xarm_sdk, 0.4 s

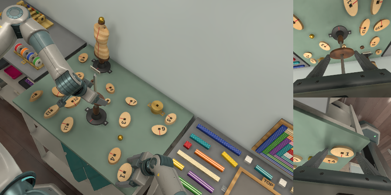R 428 -282 17, -14 49 -86, -96 -27 0, 110. L 559 9 171, 51 1 -86, -1 100 0, 96. Base. Camera 51 -503 1199, 52 27 -81, 60 -79 13
right.set_servo_cartesian([427.6, -281.6, 17.2, -180.0, 30.8, -74.3])
right.set_gripper_position(730)
left.set_servo_cartesian([559.1, 8.5, 170.7, 179.9, 30.9, -179.5])
left.set_gripper_position(640)
base.move(0.0, 0.0, 0.0)

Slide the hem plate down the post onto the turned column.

right.set_servo_cartesian([427.6, -281.2, 17.3, -180.0, 30.9, -74.3])
left.set_servo_cartesian([557.9, 8.8, 105.2, 179.9, 30.8, -179.5])
left.set_gripper_position(618)
base.move(-0.1, -0.1, 0.0)
